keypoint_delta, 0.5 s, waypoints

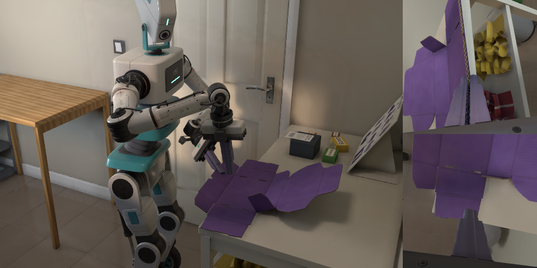R 93 653 1252, 16 99 3, 93 -14 -35, 0. L 78 825 1558, 46 42 -78, -47 86 19, 3. Base. Camera 1694, 0 39 92, 100 0 0

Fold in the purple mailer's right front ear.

R500500500 L549446480421566531430588528 B500500500
